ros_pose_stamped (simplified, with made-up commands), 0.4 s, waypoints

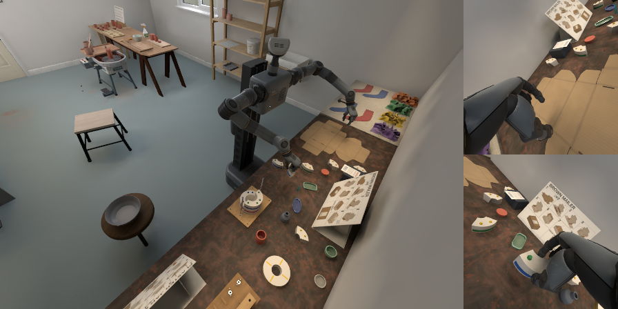R 505 -279 934, -1 1 -100, 93 37 -1, 14, tips 17 25 123, 25 67 124, 6 45 63, -14 42 57. L 518 539 907, 3 -4 -100, -90 44 -5, 31, tips 16 -14 123, 26 -78 125, 6 -44 75, -13 -40 66. Base. Camera 788 -1113 1859, -48 50 -72, 69 72 4
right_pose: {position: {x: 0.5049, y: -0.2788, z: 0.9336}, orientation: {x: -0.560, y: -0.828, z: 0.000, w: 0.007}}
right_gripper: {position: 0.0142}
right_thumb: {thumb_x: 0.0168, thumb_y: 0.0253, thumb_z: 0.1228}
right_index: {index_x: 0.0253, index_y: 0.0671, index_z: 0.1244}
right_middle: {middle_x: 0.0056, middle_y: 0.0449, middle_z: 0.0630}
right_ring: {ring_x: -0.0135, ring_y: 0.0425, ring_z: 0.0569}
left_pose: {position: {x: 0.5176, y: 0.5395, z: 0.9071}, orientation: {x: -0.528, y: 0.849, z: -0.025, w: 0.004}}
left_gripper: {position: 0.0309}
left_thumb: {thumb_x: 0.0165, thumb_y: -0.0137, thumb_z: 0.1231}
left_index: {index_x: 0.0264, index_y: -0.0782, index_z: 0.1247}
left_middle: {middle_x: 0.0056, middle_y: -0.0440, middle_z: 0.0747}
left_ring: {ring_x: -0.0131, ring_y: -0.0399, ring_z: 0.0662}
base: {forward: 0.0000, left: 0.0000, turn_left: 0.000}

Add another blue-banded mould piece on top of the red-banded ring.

right_pose: {position: {x: 0.4975, y: -0.3606, z: 0.9615}, orientation: {x: -0.780, y: -0.626, z: -0.004, w: 0.006}}
right_gripper: {position: 0.0000}
right_thumb: {thumb_x: 0.0218, thumb_y: 0.0503, thumb_z: 0.1148}
right_index: {index_x: 0.0234, index_y: 0.0419, index_z: 0.1148}
right_middle: {middle_x: 0.0056, middle_y: 0.0450, middle_z: 0.0629}
right_ring: {ring_x: -0.0133, ring_y: 0.0417, ring_z: 0.0575}
left_pose: {position: {x: 0.5176, y: 0.5396, z: 0.9069}, orientation: {x: -0.528, y: 0.849, z: -0.025, w: 0.004}}
left_gripper: {position: 0.0308}
left_thumb: {thumb_x: 0.0165, thumb_y: -0.0134, thumb_z: 0.1232}
left_index: {index_x: 0.0263, index_y: -0.0785, index_z: 0.1247}
left_middle: {middle_x: 0.0056, middle_y: -0.0437, middle_z: 0.0743}
left_ring: {ring_x: -0.0132, ring_y: -0.0399, ring_z: 0.0661}
